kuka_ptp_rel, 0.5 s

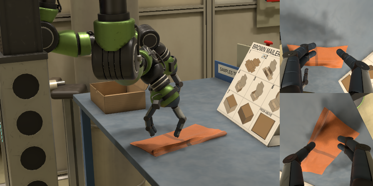R joints -58 -6 91 -37 -88 -79, 314 32 54, 0 7 -100, -77 64 4, 58, tips 0 -38 146, 12 37 147, -12 37 147. L joints -7 -20 112 -11 -53 -157, 400 195 109, 0 -5 -100, 98 20 -1, 53, tips 0 36 145, 12 -35 146, -12 -35 147. Torso joints 784. Base. Camera -264 -1239 536, 35 90 -25, 93 -37 -4

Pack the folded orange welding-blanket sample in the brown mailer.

R: PTP_REL {A1 6.32, A2 -2.25, A3 2.89, A4 2.75, A5 15.40, A6 -18.98}
R: GRIP(56.5)
R: SET_thumb({thumb_x 0.0, thumb_y 1.1, thumb_z 0.0})
L: PTP_REL {A1 -6.40, A2 -0.45, A3 -3.28, A4 -2.77, A5 2.44, A6 9.43}
L: GRIP(55.3)
L: SET_thumb({thumb_x 0.0, thumb_y 1.1, thumb_z -0.1})
L: SET_middle({middle_x 0.0, middle_y -1.0, middle_z -0.1})
